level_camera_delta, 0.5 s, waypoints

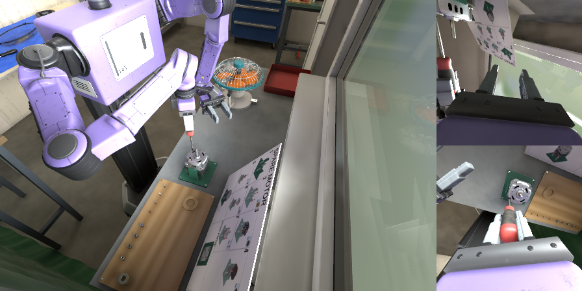R -95 526 548, -1 100 0, 14 0 -99, 30. L 23 581 643, 43 6 -90, 90 1 44, 46. Base. Camera 755, 1 76 65, 100 -1 0

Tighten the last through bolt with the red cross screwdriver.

R500503499501427500470 L500500500 B500500500
